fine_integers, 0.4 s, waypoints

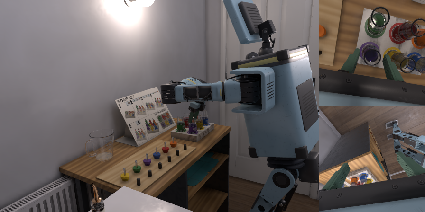R 313 -394 1095, 2 25 -97, -100 8 0, 110. L 435 64 983, 32 4 -95, 14 -99 1, 54. Base. Camera -428 1278 1470, 66 -71 -26, -74 -67 -5
31253,-39363,109544,-19926,21648,2589,11000,43523,6387,98343,-30781,-2135,-5156,5409,0,0,0

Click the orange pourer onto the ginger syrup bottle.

31236,-39370,109583,-19927,21646,2583,11000,43599,9759,101411,-30778,-2132,-5161,3065,-2,1,0
